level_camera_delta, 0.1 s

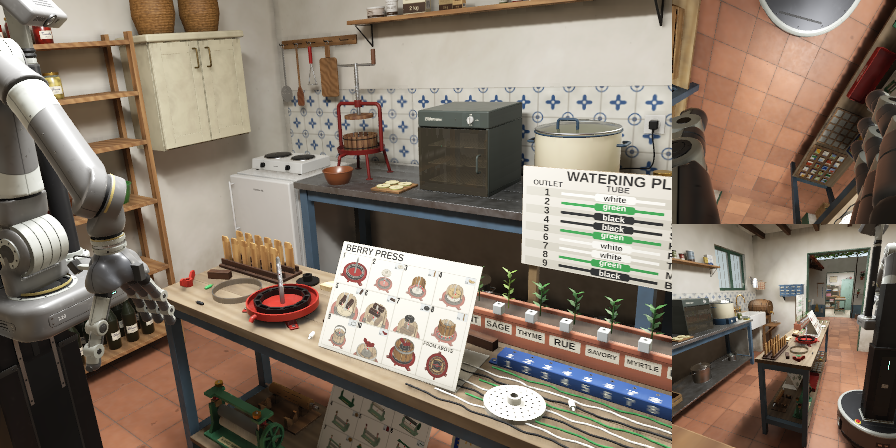R -442 502 988, 0 100 0, 36 0 93, 152, tips 0 -92 176, 30 90 178, 0 90 178, -30 90 178. Base. Camera 799, -2 30 95, 100 8 0

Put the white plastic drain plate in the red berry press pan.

R500500500t500500500i500500500m500500500r500500500 B553501520
